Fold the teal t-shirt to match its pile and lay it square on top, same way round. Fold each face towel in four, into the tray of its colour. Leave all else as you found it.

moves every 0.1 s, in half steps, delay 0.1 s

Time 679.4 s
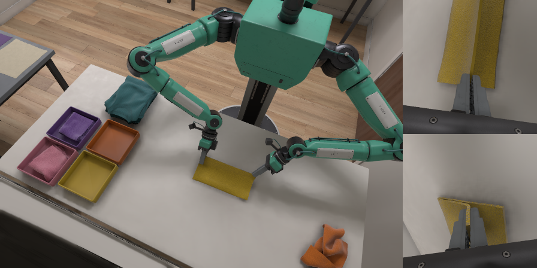C560 R510757361481577439531564571003e447666426 L566750345434568468531564571002e693693353

R502504507496500501500
R499500502
L502498501
hold
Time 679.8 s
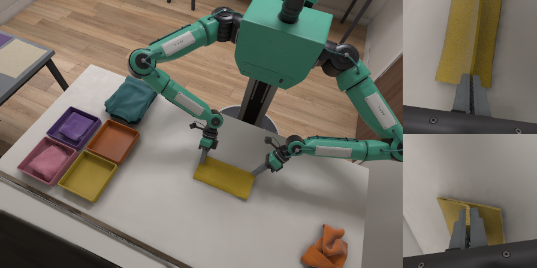C560 R510758362481576438531564570003e447668426 L566751345434568467531564570002e693695353

R499498502 L501500502
L503506505
R499496502 L503512505
R499496504 L503514505
R499494504500500500515 L503510505500500500515
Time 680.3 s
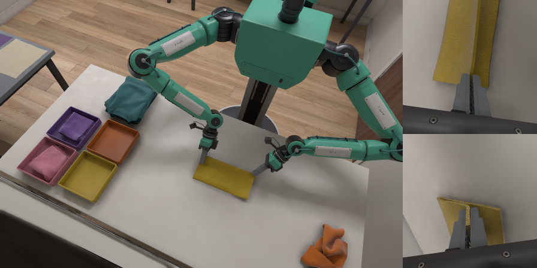C560 R510757362481576438531564570003e447667426 L567753345434568467531564570002e693696354

R499492502 L503502503
R501490502 L503496503
R501494502 L503492505
R503494505 L507488506
